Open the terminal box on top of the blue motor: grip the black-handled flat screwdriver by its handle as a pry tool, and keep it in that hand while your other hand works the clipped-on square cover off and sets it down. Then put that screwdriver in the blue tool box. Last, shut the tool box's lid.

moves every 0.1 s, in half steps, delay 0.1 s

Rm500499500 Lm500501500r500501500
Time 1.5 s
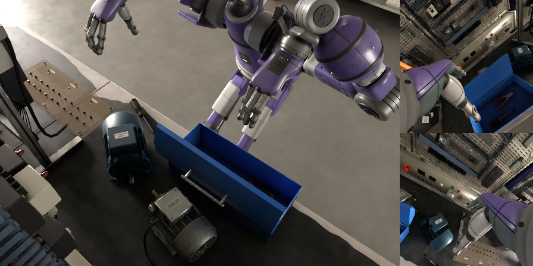C553 R446626426500600500429500429096t515488623i521606624m504606625r487607622e436609507 L536631377500600500571500571096t515512623i521394624m504394625r487393622e611631385

L492506506t500494501i500506501m500506500r500506500
L479514519t500489501i500511501m500512500r500512500
L462526536502502501500t500488501i500512501m500512500r500512500e479500488
L444538552502504501500t500487500i500512500m500512500r500512500
L435546560503504503500t500494500i500503500m500502500r500506500
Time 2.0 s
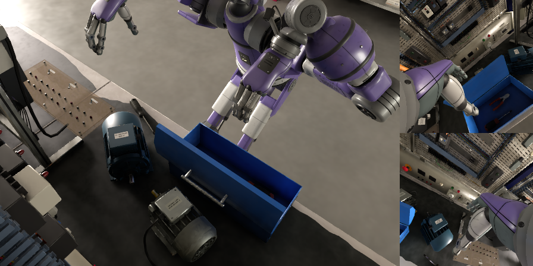C553 R446626426500600500429500429096t515488623i521606624m504606625r487607622e436609507 L531635382500600501571500570079t515500624i521407626m504406625r488406622e609631383

L431550565503504503500t500486500i500507500m500504500r500506500
L431552568503504503500t500497500i500502500m500503500r500502500
L428552568503506503500t500497500i500504500m500505500r500504500
L430550566t500500499i500500499m500501500e427478484
L430550566503504503500t501483499i500509500m500504500
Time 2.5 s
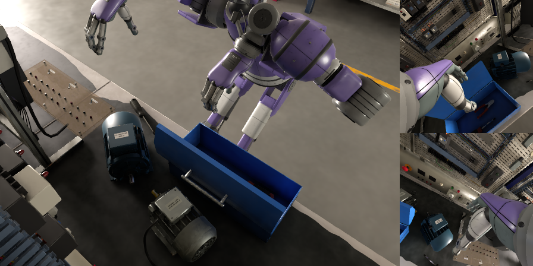C553 R446626426500600500429500429096t515488623i521606624m504606625r487607622e436609507 L511650401498600503574499567062t515490624i521414625m504413625r488414622e590626377

L431548565503504503500t500501500i500502500m500503500
L430550566503506503500
L430550566t499509500i500497500
L430550566503504503500e396494507
R500508497498502499500 L428550568503504503500
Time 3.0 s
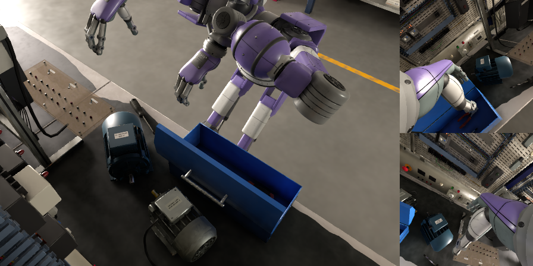C553 R446626426500600500429500429096t515488623i521606624m504606625r487607622e436609507 L494662417497600505576499565059t515490624i521416625m504416625r488415622e570624376

R498522496498506499500 L430548566502504504500
R496540492497512497500 L430550566502504504500
R496554489494516498500 L431550565503504503500
R496564486493520496500 L431550565503504503500e407518537
R497570485491522495500 L430550566503504503500e412520541
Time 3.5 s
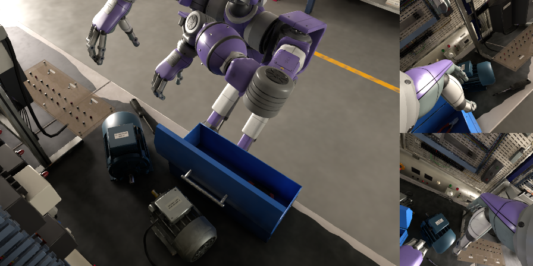C553 R446635424501600497423499436096t515488623i521606624m504606625r487607622e435612507 L475675434496600507579499562060t515491624i521416625m504416625r488415622e541626381

R496578483491524495500 L428550568502506504500e416524545
R496578483491524495500 L431548565502504504500e424526548
R496582483492526494500 L430552566503504503500e425534553
R496578483491524495500 L431554565503504503500e430534556
R494576479493522496500 L435558560502504504500e443546554
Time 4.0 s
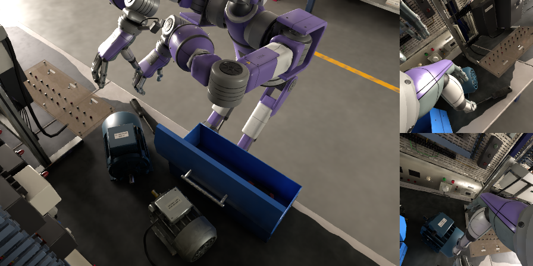C553 R445657419505599487410499457096t515488623i521606624m504605625r487607622e431621503 L455689453494599510581499558060t515491624i521416625m504416625r488415622e516634397

R495578472493520496500 L437568560502504504500e445580553
R492570465494516498500 L444574549502504504500e460606545
R491568461497512497500 L453586541e474624544
R492556460497510497500 L463592532502502501500e490630544
R491550461 L472594524e504624539
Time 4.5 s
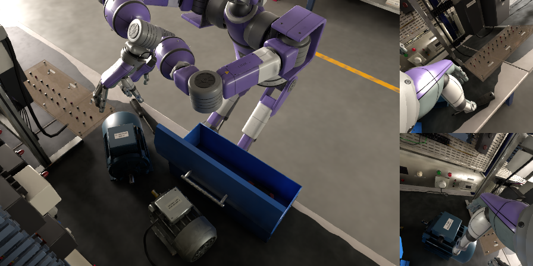C553 R443674411505598483405500469096t515488623i521606624m504605625r487607622e431628496 L442707466493599511583500556060t515491624i521416625m504416625r488415622e506654408

R492540465 L483584514e513604531
R493528471 L489562507e513570521
R495514481497502500500 L496536502e510534510
L499516502
R500502500500500500500 L500504500
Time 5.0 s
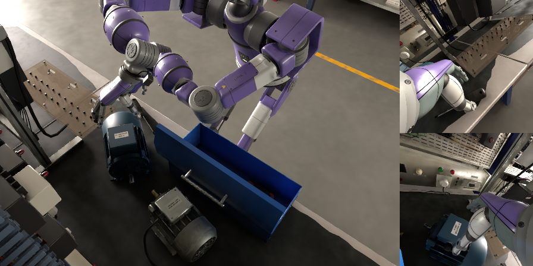C553 R441682404505598482404500471096t515488623i521606624m504605625r487607622e432633489 L439723469493599511583500556060t515491624i521416625m504416625r488415622e508676416

hold
R500500500
hold
L498504499t500496500i500503500m500503500r500503500
L500518497t500494500i500505500m500505500r500505500e509522505
L500536497t500494500i500505500m500505500r500505500e516542508
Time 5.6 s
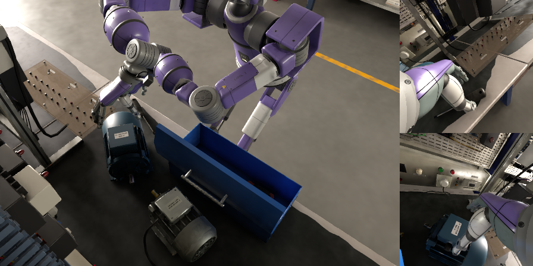C553 R441682404505598482404500471096t515488623i521606624m504605625r487607622e432633489 L439724469492599511583500556057t515489624i521417625m504417625r488416622e508676416

L500546497t500495500i500505500m500505500r500505500e521550512
L498550499t500496500i500505500m500505500r500505500e521550515
L498542499t500496500i500505500m500505500r500505500
L500534500t500496500i500505500m500505500r500505500
L501520498i500505500m500505500r500505500
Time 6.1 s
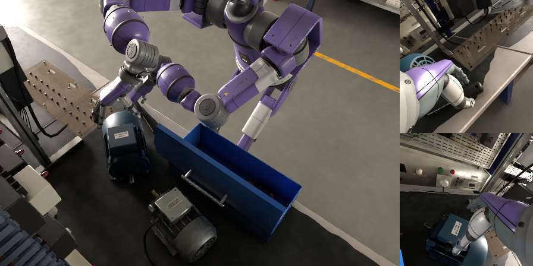C553 R441682404505598482404500471096t515488623i521606624m504605625r487607622e432633489 L438735468493599511583500556041t515482624i521426625m504425625r488424622e512687419

Lt500497500i500505500m500505500r500505500
Lt500496500i500505500m500505500r500505500
Lt500496500i500506500m500505500r500505500
Lt500496500i500505500m500505500r500505500
Lt500501500i500506500m500505500r500505500
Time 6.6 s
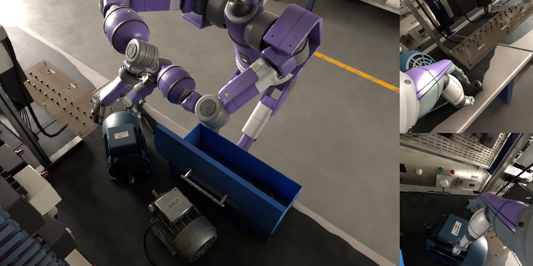C553 R441682404505598482404500471096t515488623i521606624m504605625r487607622e432633489 L439737468493599511583500556029t515477624i521433626m504433626r488432622e513688419

Lt501490498i500506498m500503499r500506500
Lt502472491i499514495m500506497
Lt505457482i499521491m500510495
L500496500t505456480i499524490m500512495r501507497
L504478498500504503500i500527489m501514494r501509497
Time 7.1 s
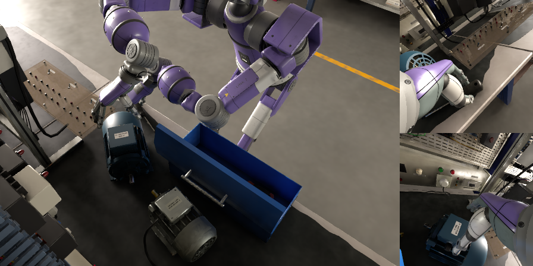C553 R441682404505598482404500471096t515488623i521606624m504605625r487607622e432633489 L439737468493599511583500556024t516474624i520435625m504435625r487437622e513688419

L512458495499508504500
L525438492499516507500t503458480r500506498
L539430491501524508500t500458480i505528488m501512495e519472443
L548438493500530510500
L553450495498534512500
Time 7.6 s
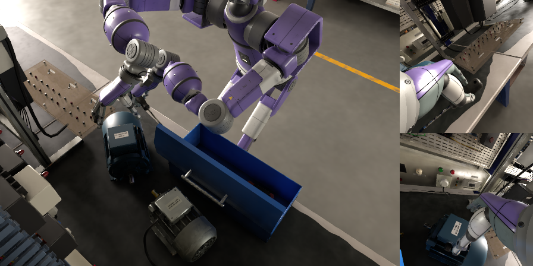C553 R441682404506598482404500471096t515488623i521606624m504605625r487607622e432633489 L445723467488598513590505544023t519473624i518434625m504436625r487441621e516684411

L557458497500534513500t498458480
L555458496500534513500
L553458495500534513500
L555458496500534510500e545472446
L555458496500534510500e547468446
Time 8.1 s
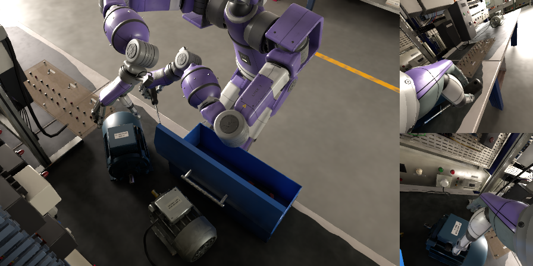C553 R441682404506598482404500471096t515488623i521606624m504605625r487607622e432633489 L459712466481597517597517514023t518474624i519435625m504436625r487440621e526680396

R500502500 L555458496500534513500t498458480i501528488e551468451
R499514494 L556458495500534513500
R502528488 L555460496500534513500
R501538486 L553460495500534513500
R501540486 L552460491498534512500i498526489r501508497
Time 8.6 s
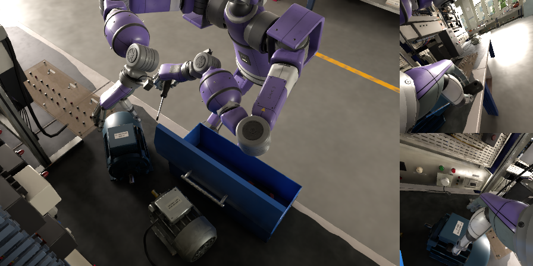C553 R441687402506598482404500471096t515488623i521606624m504605625r487607622e433636487 L475700465475594524593530481024t515474624i522435625m504435625r487438622e544670381

R500534490 L538466482498534512500
R499528494 L524474471500534510500i501527488
R500524497 L496490448500532510500i505529488e564434473
R501522498 L472502433500528510500e549428478
R500522500 L464506439501518508500e526438488
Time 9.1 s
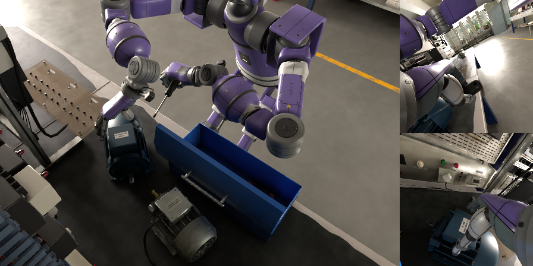C553 R441693400505598482404500471096t515488623i521606624m504605625r487607622e433639486 L479695457473592529582537457023t515474624i516435625m503435625r487439621e557659374

R500518500 L473504457502510504500
R500510500 L487502479
L495502493499502502500
L500502500t499458480i502528488r501507498
hold
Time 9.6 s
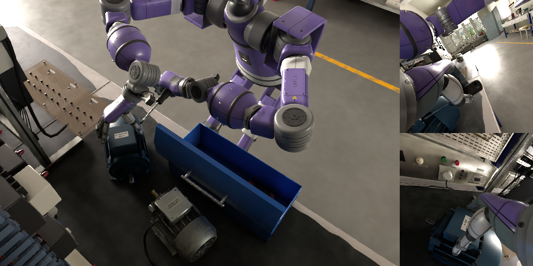C553 R441697400506598482404500471096t515488623i521606624m504605625r487607622e433641485 L474695450473591532577540451023t515474624i518435625m504435625r487438622e560649373

Rt500503501i500497501m500497500r500497500 L498500499
Rt500504501i500495501m500495500r500495500 L492498494i499526489r501509497
Rt500504501m500495500r500495500 L485498487
Rt500505501i500494500m500495500r500495500 L483498486
Rt500506500i500495500m500495500r500495500 L487500487
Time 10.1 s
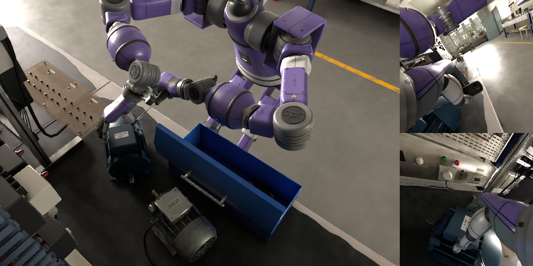C553 R441696400505598482404500471093t515492624i521600625m504600625r488601622e433641485 L472695448473591532577540451024t513474624i519436625m504435626r487437622e560647373

Ri500495500m500495500r500495500 L490500487t503458480
Rt500504500i500499500m500495500r500495500 L492498488
Rt500505500m500499500r500495500 L495498493
R502500501t500501500i500499500r499500500
Rt500520501i500488501m500494500r500497500
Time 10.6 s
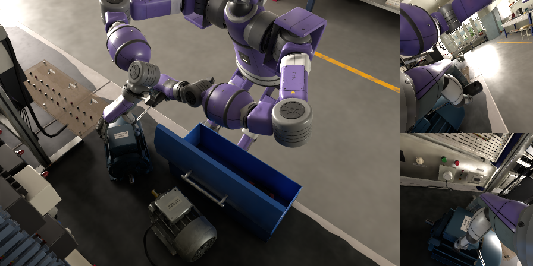C553 R441696400505598482404500471083t515499624i521597625m504597625r487596621e433641485 L470695446473591532577540451024t513474624i519436625m504435626r487437622e558644373

R502498501t501538498i499477501m500488500r500494501
R500492500t503550492i499470499m500484499r501492501 L500502500499500502500
R500486500m500484499r501492501 L500506500496500502500
R500482500i500470499m500484499 L500508500495500503500
R500480500t501548491 L500506500495498503500
R500470500m501484499 L500506500495498503500
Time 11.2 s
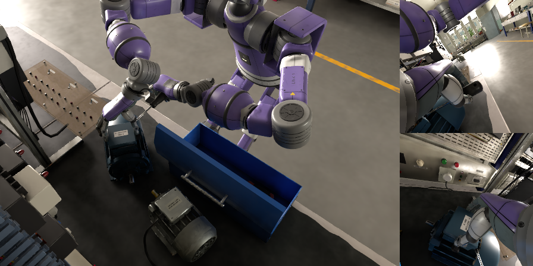C553 R441694400505598482404500471079t517502625i521595625m504595625r488595622e433640486 L470696446471591529577540450024t513474624i519436625m504435626r487437622e558646373

R500460500 L500506500495500503500
R500458500 L500508500495500503500
R500466500 L500506500495500503500
R500482500
R500492500 Lt504458480r501510496
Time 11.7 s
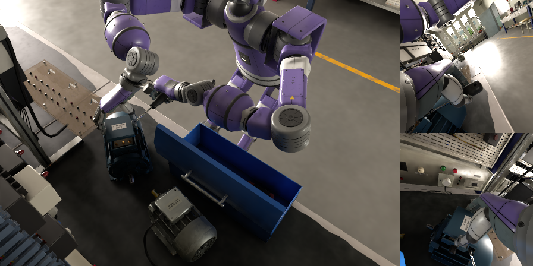C553 R441685400505598482404500471079t517502625i521595625m504595625r488595622e433635486 L470698446469592525576540448024t513474624i519436625m504435626r487437622e559650373

L502500501
hold
hold
R498500522500496500500 L503500500500494497500
R496500546500490500500t499548492 L504498501501486493500
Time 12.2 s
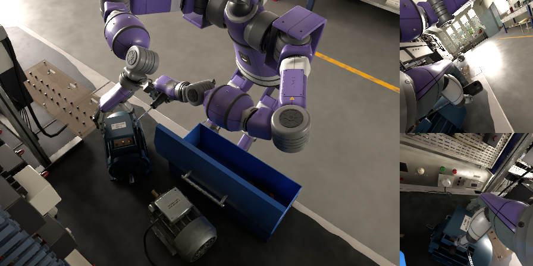C553 R441684401506598482404500471079t517502625i521595625m504595625r488595622e433635486 L470698446469592525576540449024t514474624i519436625m504435625r487438622e559650373

R493500575500482500500 L505496504502478488500
R492500597500478500500 L505494504503472484500
R491500612500474500500 L507492504504468483500
R489500613501474498500e485506638 L507492504504468483500
R489500613501472498500e498506644 L507492504503466484500
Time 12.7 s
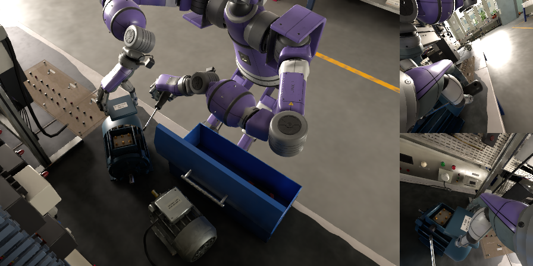C553 R440684423508598483411499454079t515501625i521595625m504595625r488595622e427636509 L472697446475595521590530469024t514474624i519436625m504435625r487438622e559656374

R489502613501472498500 L506492502503466484500
R491514612500472500500 L507492504504466483500e469492506
R493530603500470500500 L507492504504466483500
R494560586501470498500 L507492501504466483500
R493586565501470498500 L507494501502466481500
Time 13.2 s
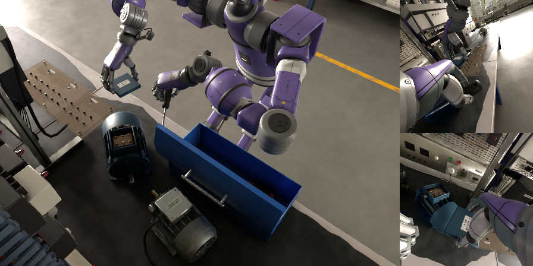C553 R437689451512598485426499433079t515501625i521595625m504595625r488595622e430641546 L474695447484597518599517499024t514474624i519436625m504435625r487438622e552656375

R495602537501472498500t502548492 L508494499502468481500
R496610517503476500500 L512494495504468483500
R499612504502480501500 L518494481504466483500
R498612499500480500500 L525494466504466483500e505478497
R498606499500482500500 L534494450502468481500e527476489
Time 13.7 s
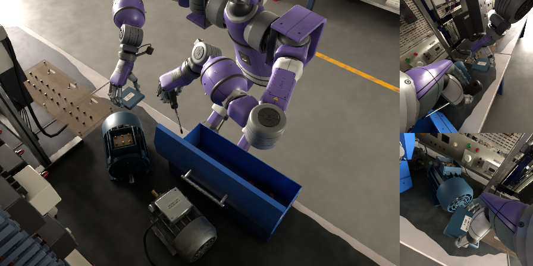C553 R437716458516598490443500418079t515501625i521595625m504595625r488595622e436650557 L478694444494598519595500530024t514474624i519436625m504435625r487438622e544654378

R500594500500484500500 L541496438502468481500e545482483
R501570498500490500500 L547496427504466483500e563484480
R500550500500494500500 L551496420504466483500
R500530500 L554502415502468481500
R500522500 L557510412502470481500
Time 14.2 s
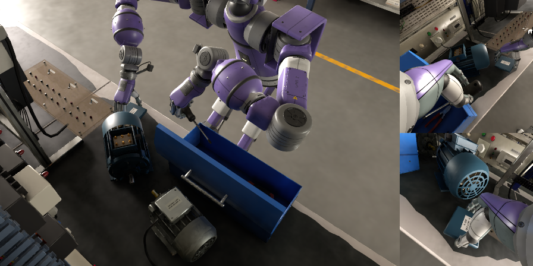C553 R437736458517598492453501412079t515501625i521595625m504595625r488595622e433655552 L490693426504597522581484556024t514474624i519436625m504435625r487438622e557649374

R500510500 L557522415501474486500
L554530422502478488500
R500502500500500500500 L544530440502484491500
R500502500 L528522460499492494500
L514514480500496497500
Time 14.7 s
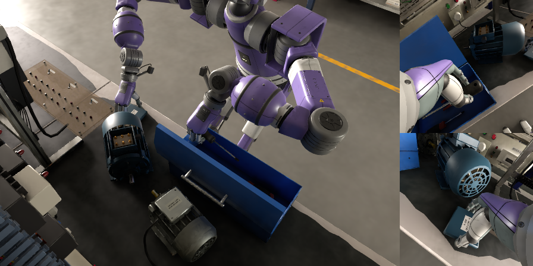C553 R436738458516598491453500412079t515501625i521595625m504595625r488595622e433657551 L504699407509596526566474571024t514474624i519436625m504435625r487438622e579651373

hold
hold
Rt503548492r500493500
hold
hold
Rt500525499i499485501m500492500r500496500 L502516501497502500500e500500500
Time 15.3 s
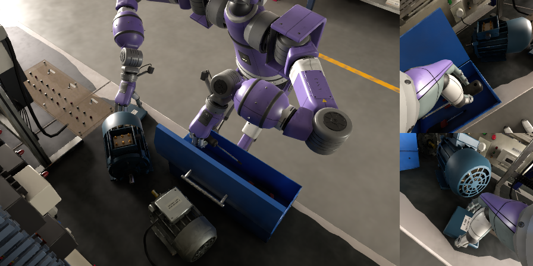C553 R436738458516598491453500412079t516501625i521595625m504595625r488595622e433657551 L505700406510596526565474571024t514474624i519436625m504435625r487438622e582652373

Rt499500500i500499500m500500501r500500501e497494495 L502536504
Rt499499500i500501500m500501500r500501500 L502556504499502502500
R500500500t499499500i500502500m500502500r500502500 L502574501
R500486500t500500501i500502500m500503500r500503500 L501590498499500502500
R500470500t500499500i500503500m500503500r500503500 L500598500
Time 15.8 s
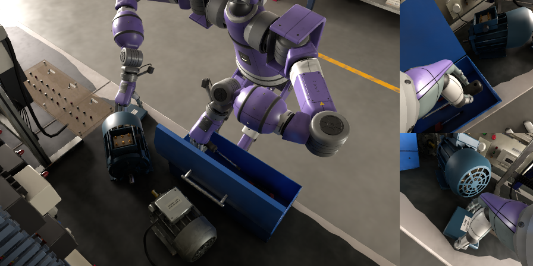C553 R437738458516598491453500412084t515498624i521596625m504596625r488596622e433656551 L505711406509596525566475571024t514474624i519436625m504435625r487438622e583656374

R499456502t500492499i500505500m500508500r500508500 L502590501e496538507
R496448507i500506500 L502578501
R490436515t500494499i500504499 L500556500
R485426524 L500538500
R484426528t500499500 L500524500
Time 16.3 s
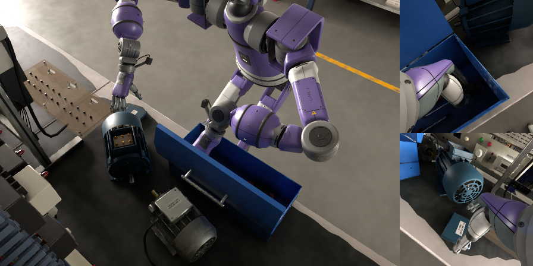C553 R436726460517598491453500412096t515490624i521603625m504605625r488605622e435652556 L505732406509597524566476571024t514474624i519436625m504435625r487438622e583666375

R486428530i500504499 L500518500
R488444524 L500510500
R492462516
R495482506
hold
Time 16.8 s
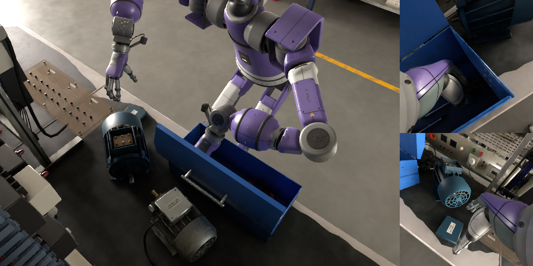C553 R432710466517598491453500412096t515489623i521604625m504605625r488605622e441649566 L505736406509597524566476571024t514474624i519436625m504435625r487438622e583668376

hold
hold
L500502500t502467488i501521492m500510496r501507497
Lt500488497i501507498m500504498r500502499
Lt500501500i500499500m500499500r500499500
Li499498500r500498500
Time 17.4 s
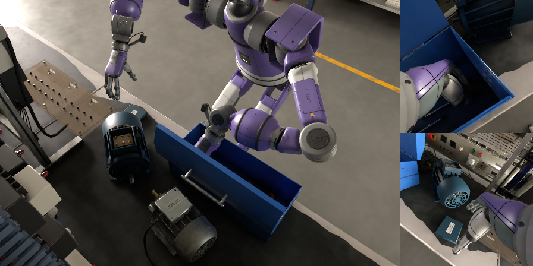C553 R432709467517598491453500412096t515489623i521604625m504605625r488605622e441648566 L505736406509597524566476571025t514475624i520436625m503435625r487438621e583668376

Lt500501500i499498500m500498500r500498500
Lt500501500i500498500m500497500r500497500
Lt500504500i500495500m500494500r500493500
Lt500505500i501493500m501493500r500491500
Lt501503500i501495500m501493500r501493500
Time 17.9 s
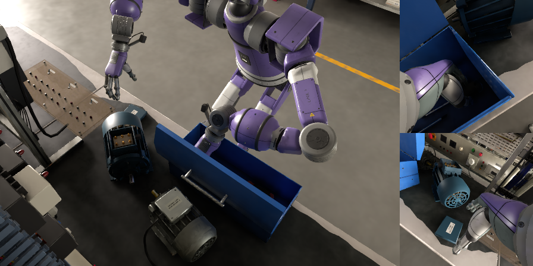C553 R432709467517598491453500412096t515489623i521604625m504605625r488605622e441649566 L505737406509597524566476571031t514478624i519432625m503432625r486433622e583668376

Lt501500500m501494501
Li502498500m500495501
hold
L500498500t500499500i502499500
L500488500i501500500
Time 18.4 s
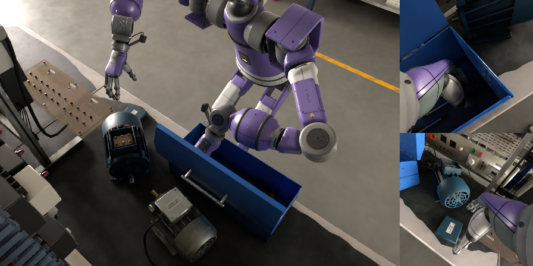C553 R432709467517598491453500412096t515489623i521604625m504605625r488605622e441649566 L505736406509597524566476571039t515480624i521426625m504427625r487426622e583668376

L498472499i500501500
L500454500m500501500
L500438500m500503500
L500418500e500454490
L501404498
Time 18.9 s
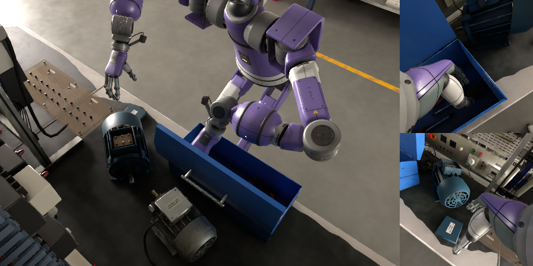C553 R432709467517598491453500412096t515489623i521604625m504605625r488605622e441649566 L505725406509597524566476571038t515480624i522427625m504426626r487426622e583665375

L505398494
L511398486497500500500
L522406467493498502500
L532418451491498505500
L543424439488498505500
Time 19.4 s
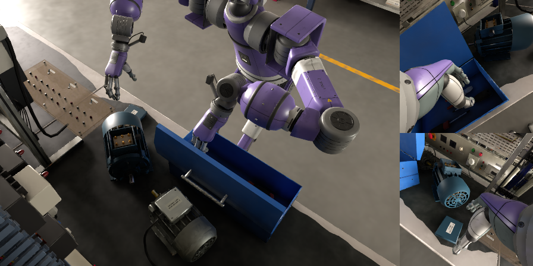C553 R432709467517598491453500412096t515489623i521604625m504605625r488605622e441648566 L508700401507598521566480572038t515480624i522427625m504427626r487426622e587652374

L546430435486496507500
L546432432485496506500
L546432432485496506500
L548434433485496506500
L546436435486496507500
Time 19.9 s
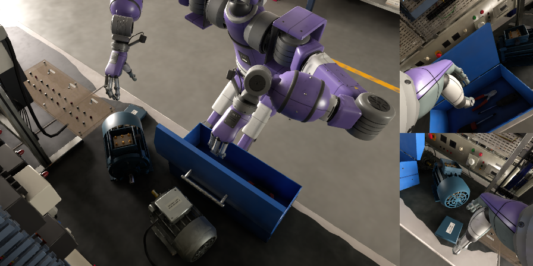C553 R432709467517598491453500412096t515489623i521604625m504605625r488605622e441648566 L520681384501600508564493576038t515480624i522427625m504427626r487426622e607645381

L546434435486498507500
L546434432485496506500
L547432430485496506500
L545436433486496507500
L541446425488496505500
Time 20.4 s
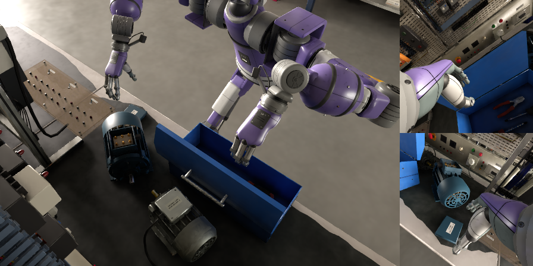C553 R432709467517598491453500412096t515489623i521604625m504605625r488605622e441648566 L532664366494600496562507578038t515480624i522427625m504427626r487426622e621644389

L536460416489498504500
L523486410493498502500
L510508412
L498520433
L492520457
